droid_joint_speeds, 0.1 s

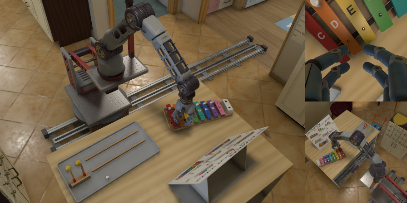R joints -10 35 94 1 50 -25, 894 105 82, 1 1 -100, 83 56 2, 25, tips 18 -20 147, 18 21 147, -18 20 146, -18 -21 146. Torso joints 333. Base. Camera 1509 -539 1204, -54 39 -75, 56 83 2

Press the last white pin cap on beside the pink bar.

[0.43, -0.04, 0.07, -0.06, -0.03, 0.69, 0.80, 0.000, 0.000, 0.000, 0.000, 0.000, 0.000, 0.000, 0.000, 0.000, 0.000, 0.000, 0.000, 0.000, 0.000, 0.000, 0.00]
